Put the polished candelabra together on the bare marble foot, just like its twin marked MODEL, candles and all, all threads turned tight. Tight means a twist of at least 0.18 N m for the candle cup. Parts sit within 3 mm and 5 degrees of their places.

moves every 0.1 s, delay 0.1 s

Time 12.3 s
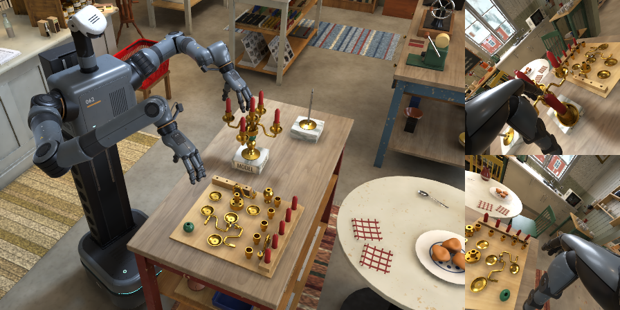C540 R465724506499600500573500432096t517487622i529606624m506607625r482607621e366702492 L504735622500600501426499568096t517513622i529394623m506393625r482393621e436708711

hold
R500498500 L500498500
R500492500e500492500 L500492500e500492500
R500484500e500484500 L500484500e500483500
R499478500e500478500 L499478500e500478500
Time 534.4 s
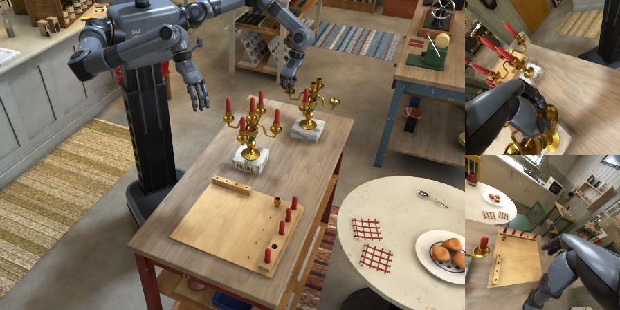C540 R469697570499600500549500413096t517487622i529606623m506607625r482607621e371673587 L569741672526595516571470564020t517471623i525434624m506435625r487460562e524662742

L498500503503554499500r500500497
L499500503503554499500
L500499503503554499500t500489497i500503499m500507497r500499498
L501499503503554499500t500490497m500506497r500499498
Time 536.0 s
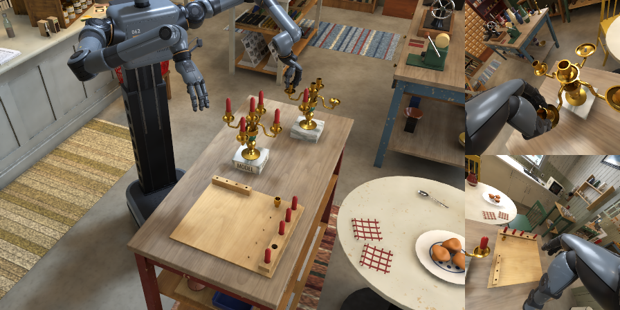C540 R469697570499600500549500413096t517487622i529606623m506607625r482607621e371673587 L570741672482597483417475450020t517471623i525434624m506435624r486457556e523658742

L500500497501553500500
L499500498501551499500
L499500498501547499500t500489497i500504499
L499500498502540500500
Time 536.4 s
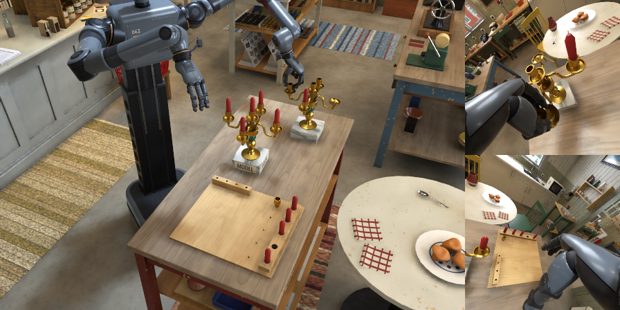C540 R469697570499600500549500413096t517487622i529606623m506607625r482607621e371673587 L570741671478598503405478523020t517471623i525435624m506435624r486457556e519652747

L500500499501532500500
L500500499500518500500
L500500500
Lt500490498i500503499m500506498
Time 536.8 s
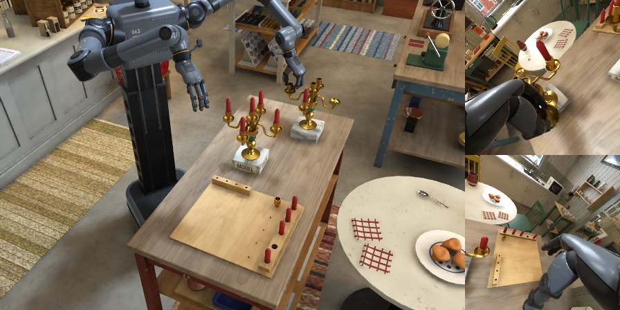C540 R469697570499600500549500413096t517487622i529606623m506607625r482607621e371673587 L570740671483598513420479556020t517472623i525435624m506435624r486457556e518651748

Lt500493498i500502499m500505498
hold
Lt500492498i500502500
Lt500496499i500501500m500502499
Lt500499500i500501500m500500501
L500500500500493500500t500501500i500499500m500499500
L500500500499481500500t500501500i500498500m500498500
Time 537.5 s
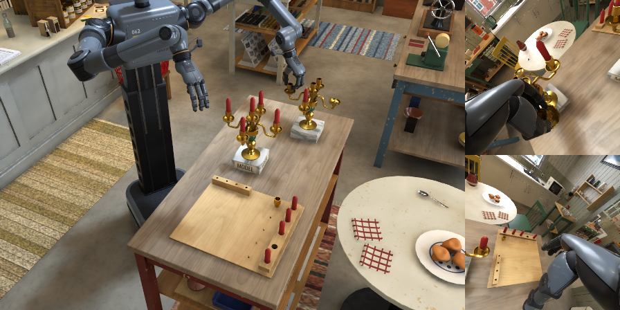C540 R469697570499600500549500413096t517487622i529606623m506607625r482607621e371673587 L570741671482598513419478555022t517473623i525434624m506434625r486457556e518651748

L501500501499470501500t500502500i500497500m500498500
L501500502499461501500t500502500i500497500m500497500
L500500502498454500500t500505500i500495500m500495500r500501504
L500499502498450500500m500495500r500501505
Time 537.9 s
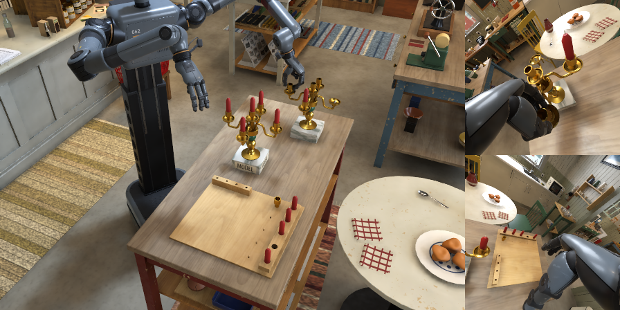C540 R469697570499600500549500413096t517487622i529606623m506607625r482607621e371673587 L570741671477597499403477511028t516476623i526431624m506432625r486457556e519652747

L500499502498448501500r500500506
L500500503499447501500i500499501r500501506
L499500503499447501500r500501505e511514486
L498500502498447501500
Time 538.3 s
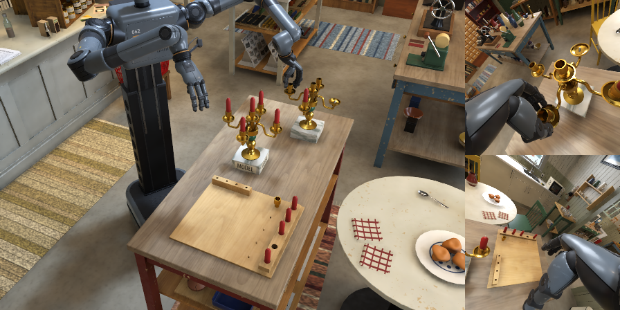C540 R469697570499600500549500413096t517487622i529606623m506607625r482607621e371673587 L570741672483596479425474440035t516479623i526427625m506427625r487459564e522657743

L498499500498447500500r500501502
L497501501499447501500
L497501501498447501500
L497500501498447501500
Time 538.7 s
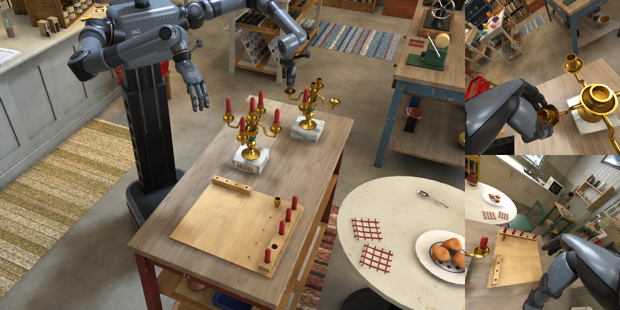C540 R469697570499600500549500413096t517487622i529606623m506607625r482607621e371673587 L570741672504595469492469405036t516480623i526428625m506427625r487460566e526663737

L497500500498447501500
L498500499498447501500
L498500499498447501500
L498500499498447500500
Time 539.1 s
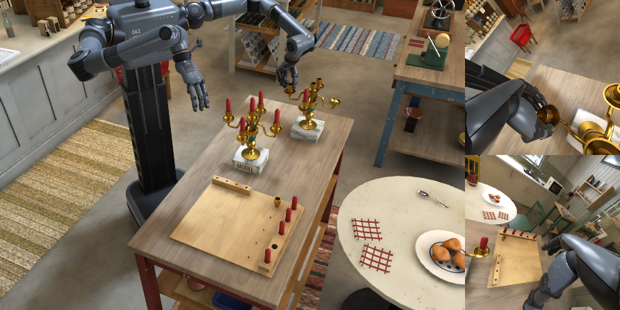C540 R469697570499600500549500413096t517487622i529606623m506607625r482607621e371673587 L569741672524594477564467430036t516480623i526428625m506427625r487460566e528667734

L498500498498448500500
L499500498497448501500
L499500498497447501500
L500499498498447500500
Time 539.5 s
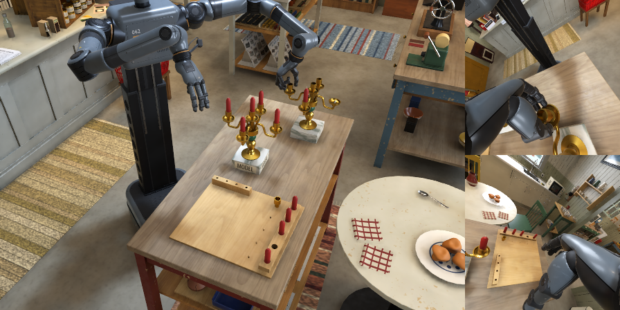C540 R469697570499600500549500413096t517487622i529606623m506607625r482607621e371673587 L569741672533594498594467499036t516480623i526428625m506427625r487460566e528668735

L500499498498447500500
L501499498497447500500
L501500498497447500500
L501500499497448500500
